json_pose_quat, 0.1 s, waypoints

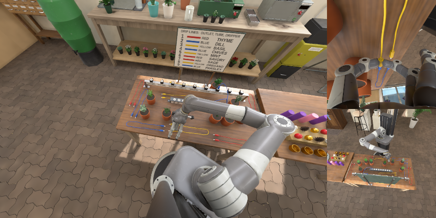R 294 313 45, -30 19 -93, -84 -52 17, 6, tips 0 -17 159, 30 107 170, 0 12 160, -30 107 170. Base. Head 35 61. Camera -6 194 857, 40 28 -87, 57 -82 0
{"arm": {"position": [0.294, 0.313, 0.045], "rotation": [0.007, -0.852, 0.490, 0.183], "gripper": 0.006, "thumb": [0.000, -0.017, 0.159], "index": [0.030, 0.107, 0.170], "middle": [0.000, 0.012, 0.160], "ring": [-0.030, 0.107, 0.170]}, "base": [0.000, 0.000, 0.000], "head": [0.612, 1.061]}

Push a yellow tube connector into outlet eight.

{"arm": {"position": [0.298, 0.309, 0.071], "rotation": [-0.010, -0.858, 0.490, 0.156], "gripper": 0.000, "thumb": [0.000, -0.001, 0.149], "index": [0.030, 0.102, 0.173], "middle": [0.000, -0.011, 0.144], "ring": [-0.030, 0.102, 0.173]}}
